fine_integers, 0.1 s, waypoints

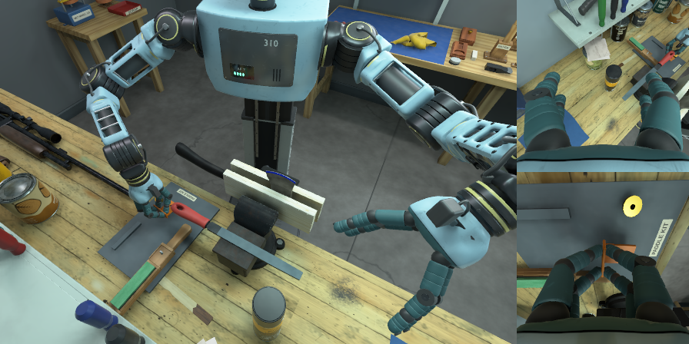R 426 -230 67, 5 13 -99, -93 36 0, 0, tips 19 -5 130, 19 9 131, -19 6 130, -19 -8 130. L 623 263 388, 36 -65 -67, -87 -49 0, 112, tips 19 66 131, 19 -66 131, -19 -66 131, -19 66 131. Base. Camera 782 142 753, -62 -13 -77, -20 98 0
42648,-23029,6741,-17090,24904,1191,0,1852,-544,13021,1857,873,13056,-1857,638,13050,-1857,-793,13020,62282,26306,38827,22002,-12806,9773,11170,1857,6608,13105,1857,-6612,13102,-1857,-6610,13104,-1857,6609,13104,0,0,0

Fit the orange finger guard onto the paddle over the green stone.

49518,-23656,8882,-17301,24806,1137,6,1849,863,12250,1857,-1380,11756,-1857,-1520,11748,-1857,1292,11831,62327,26379,38781,21980,-12776,9836,11170,1857,6612,13103,1857,-6616,13100,-1857,-6616,13100,-1857,6616,13100,24,-48,0
